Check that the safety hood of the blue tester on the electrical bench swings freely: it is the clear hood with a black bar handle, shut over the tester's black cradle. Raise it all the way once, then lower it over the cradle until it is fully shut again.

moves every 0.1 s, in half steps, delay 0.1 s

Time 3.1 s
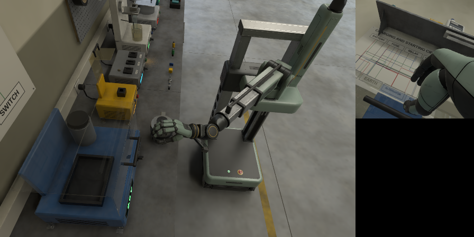C550 R495683373408525470474403498040t515520624i521574626m504575625r488575622e564696410

hold
R494502500498500502500
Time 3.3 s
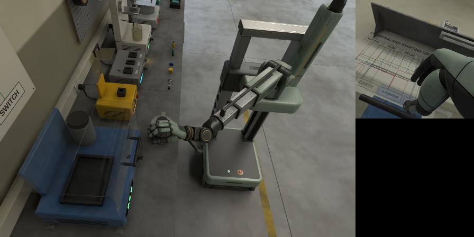C550 R491684373407521470478402500040t515520624i521574626m504575625r488575622e562699409

hold
hold
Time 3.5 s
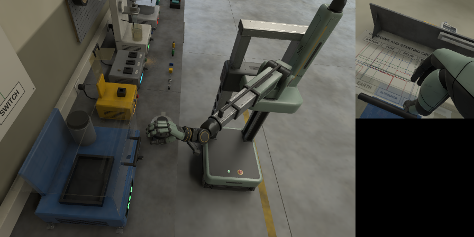C550 R491684373407520470478402501040t515520624i521574626m504575625r488575622e561699409

hold
hold
hold
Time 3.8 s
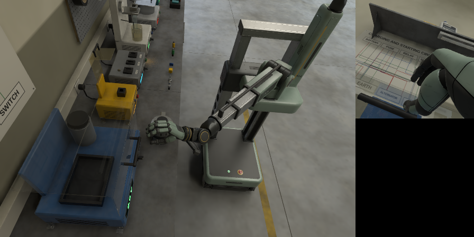C550 R491684373407521470478402501040t515520624i521574626m504575625r488575622e561699409

R502498498
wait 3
R488514490t500501501i500497500m500498501r500498500
R474530480t500504501i500494500m500496501r500495500
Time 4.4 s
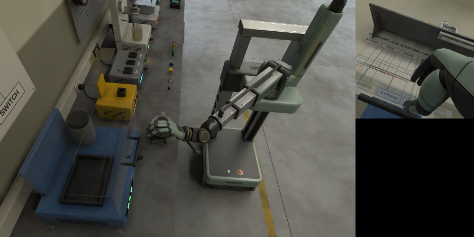C550 R491684373407521470478402501040t515520624i521574626m504575625r488575622e562699409

R454544468t500504500m500495500r500495500
R444548464t500505500i500495500m500494500r500495500
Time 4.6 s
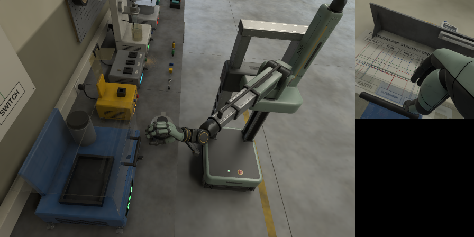C550 R490686372407521470478402501037t515521625i521572626m504573626r488573622e560700408

R440540468t500506499i500497499m500498499r500496500
R446528474t501516496i500491498m500495498r500494500
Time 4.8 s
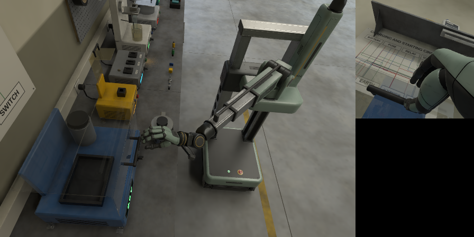C550 R484691369407520470478402501029t515524625i521568626m504569626r488569622e553706403

R456512482t500501500i500497500m500497500r500498500
R470506488t500501501i500498501m500496501r500496500
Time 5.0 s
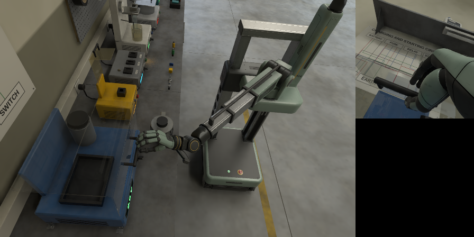C550 R479693366407520470478402501018t516533623i521563624m504567624r488566622e549707401

R484502494t499493502i500498501m500497501r500495500
Ri500496500m500495500
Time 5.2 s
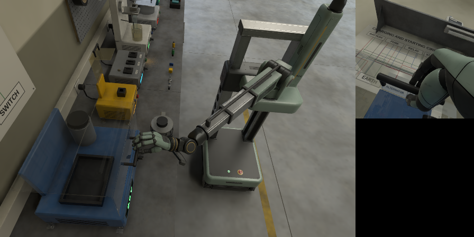C550 R477694366407520470478402501020t515530624i521564625m504565625r488565622e547707401

Ri500494500m500494500r500495500
Ri500495500m500495500r500495500
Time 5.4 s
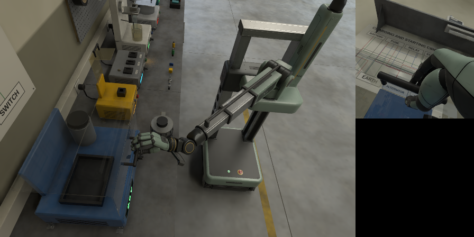C550 R476694365407521470478402501019t515527625i521560625m504562625r488561622e547707401

Ri500495500m500495500r500495500
Ri500494500m500494500r500494500
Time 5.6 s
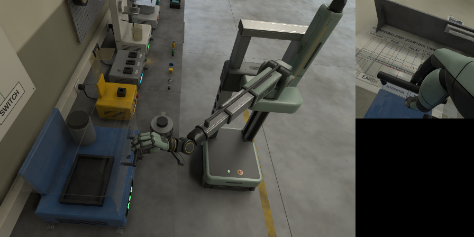C550 R476694366407521470478402501017t515526625i521557626m504558626r488558622e547707401

Ri500494500m500495500r500494500
Ri500499500m500494500
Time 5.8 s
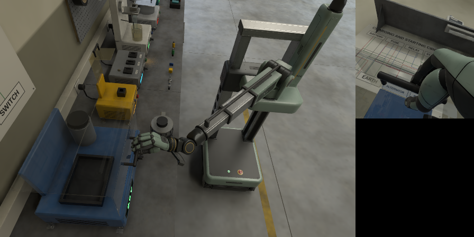C550 R476694366407521470478402501014t515526625i521555626m504555626r488555622e547707401

Rt502518496i499490496m500497498r500495500
R500500498t504534487i498481490m500493495
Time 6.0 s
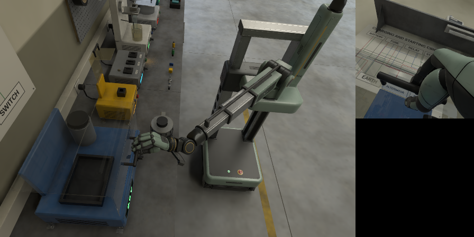C550 R476694366407521470478402501012t515527625i521555626m504552626r488552622e547707401

R502486498t506544476i498473485m501490493
R506470498t505534480m501492495
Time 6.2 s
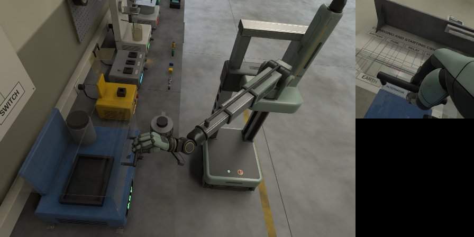C550 R476694366407521470478402501000t516538622i522553625m504550623r487550622e546707401

R512438498502500498500t504533481i495474486m501494497r500498500
R514410500
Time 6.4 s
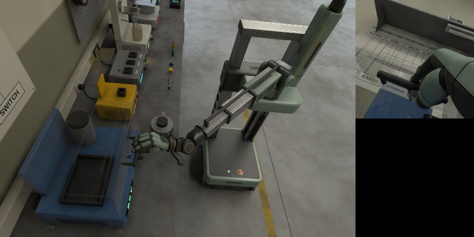C550 R475693365407521470478402501000t516541621i521551624m505545621r488549622e546706401

R512380500500502496500t505533481i497473486m499494498
R506362500t505535480
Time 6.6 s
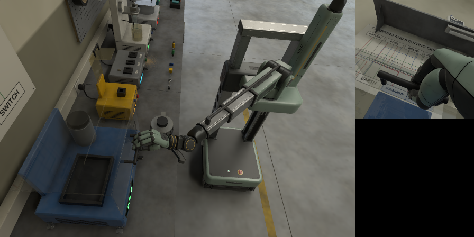C550 R476687365407522470477403500000t516540621i521551625m506545621r487548622e547701401

R498352500500500496500m499494497
R490352500
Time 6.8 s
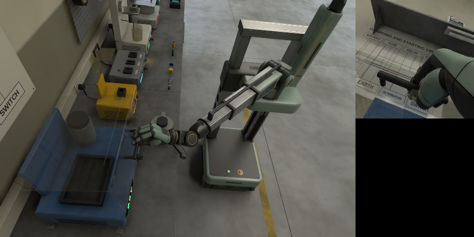C550 R476674365407523471475403501000t516540621i521550625m504543621r488547622e548686401

R482352500500500496500
R474354500500500496500
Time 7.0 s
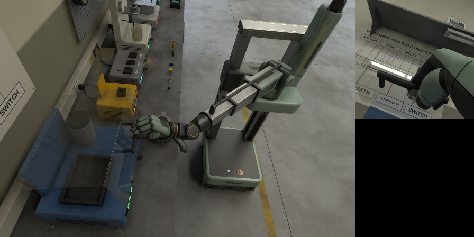C550 R475663365408524470474403501000t516540622i521549625m506543621r488547622e546676401

R464356500500500496500t505536479i497474486
R456358500
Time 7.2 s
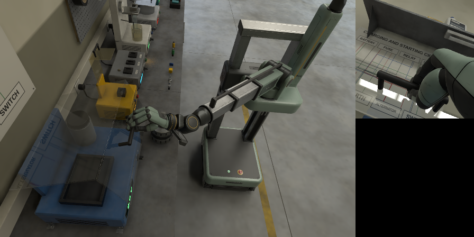C550 R473654366408526471473404501000t516540622i521549625m506543621r488547622e545671400

R448362502500500498500
R440366502500500496500
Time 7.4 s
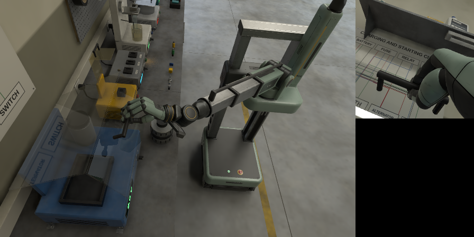C550 R469643366408527470472404501000t516540622i521549625m506542621r488547622e541660400

R432370502500500496500
R426374502500500496500
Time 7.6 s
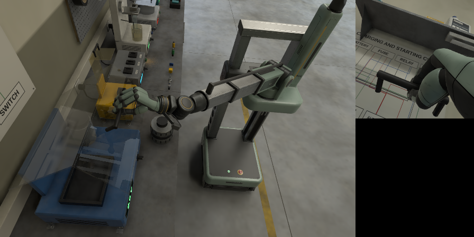C550 R462630366409529470470405501000t517540622i521549625m506542620r488547622e533646399

R418380502
R412386502500500498500
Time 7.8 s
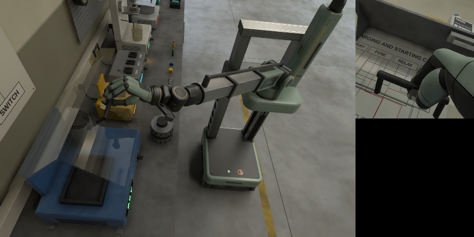C550 R455621366409530470468405501000t517540622i521549625m506542620r488547622e526637399

R414398502500500498500
R420412502500500496500
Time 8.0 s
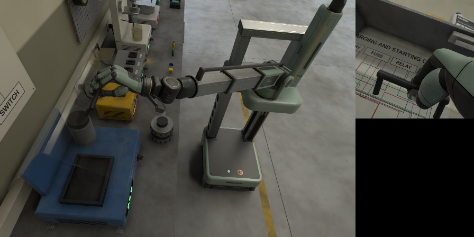C550 R447612366409531471468405501000t517540622i521549625m506542620r488547622e518629398

R438432502t504537479i497474485m499496498
R456448502
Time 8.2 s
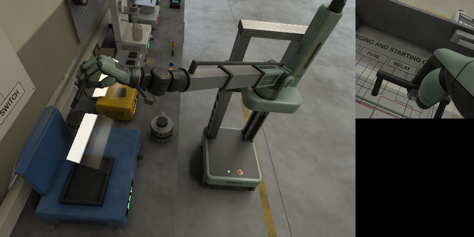C550 R441607366410531471467406501000t516540622i521548625m506542620r488547622e515626398

R478466500
R494478500t504537478m500495497
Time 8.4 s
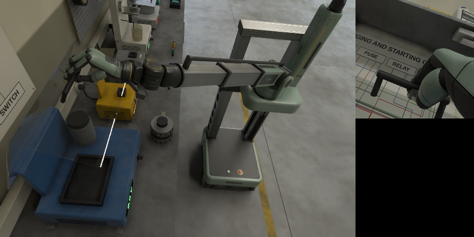C550 R435603366410532471466406501000t516540622i521548625m505541620r488547622e509621398

hold
R508488500
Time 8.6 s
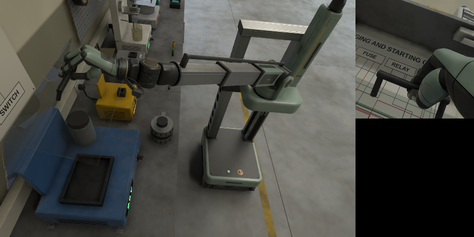C550 R434602366410532471466406501000t516540622i521548625m505541620r488547622e508621398

hold
R508494500t504532483i497478488m500497498
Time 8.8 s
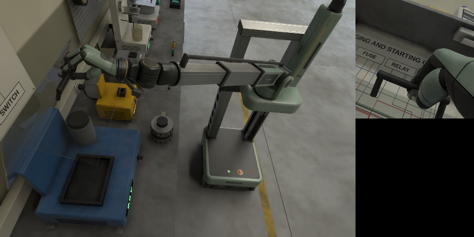C550 R434602366410532471466406501000t516540622i521548625m505540620r488547622e508621398

R510496500t501515495i499490496m500499500
R514498500t500499500i499500500m500501500
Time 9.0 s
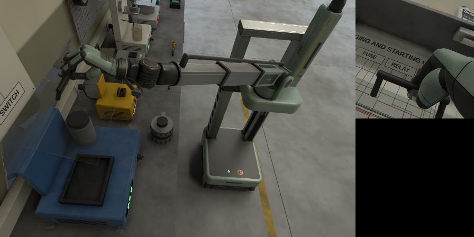C550 R434602366410532471467406501000t516540622i521549625m505541620r488547622e508621398

Ri499500500r500501500
Ri499499499r500502500
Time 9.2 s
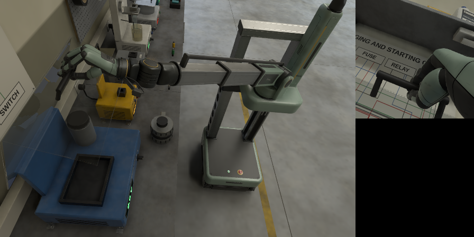C550 R434602366410532471467406501000t516538623i521551626m505541620r488547622e508621398

Rt500501499i500499499m500502500
Rt499500499i500501499m500503500r500503500
